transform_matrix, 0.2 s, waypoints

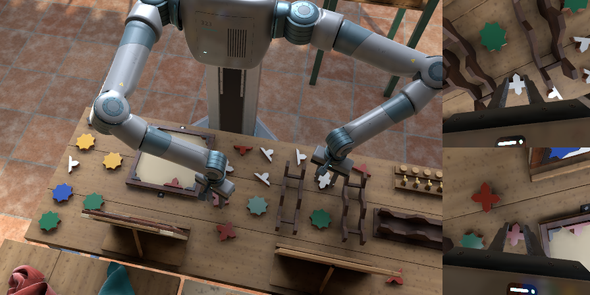R 536 40 34, 0 0 -100, -41 -91 0, 42. L 403 408 52, 0 0 -100, -32 -95 0, 41. Base. Camera 1168 184 1429, -52 -10 -85, -17 98 -1
right matrix: 0.911 -0.412 -0.002 0.536 -0.412 -0.911 0.001 0.040 -0.002 0.000 -1.000 0.034; gripper: 0.042
left matrix: 0.946 -0.324 0.003 0.403 -0.324 -0.946 -0.002 0.408 0.004 0.001 -1.000 0.052; gripper: 0.041
base: 0.000 0.000 0.000

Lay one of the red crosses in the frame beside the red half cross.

right matrix: 0.913 -0.409 -0.009 0.536 -0.409 -0.913 0.010 0.041 -0.012 -0.005 -1.000 0.019; gripper: 0.011
left matrix: 0.947 -0.320 0.004 0.402 -0.320 -0.947 -0.004 0.408 0.005 0.002 -1.000 0.052
base: 0.001 -0.001 0.000
